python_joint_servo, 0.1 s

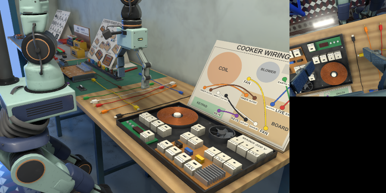R joints 23 -1 -22 129 -1 52 -44, 259 -229 966, 0 0 -100, 0 100 0, 138. Torso joints 303. Base. Camera -195 -942 1257, 53 76 -38, 82 -58 0
arm.servo_j([0.395, -0.014, -0.385, 2.258, -0.011, 0.900, -0.773])
arm.gripper.move(0.138)
torso.move(0.303)
base.move(0.000, 0.000, 0.000)

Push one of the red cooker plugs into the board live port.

arm.servo_j([0.338, -0.004, -0.326, 2.255, -0.065, 0.961, -0.649])
arm.gripper.move(0.098)
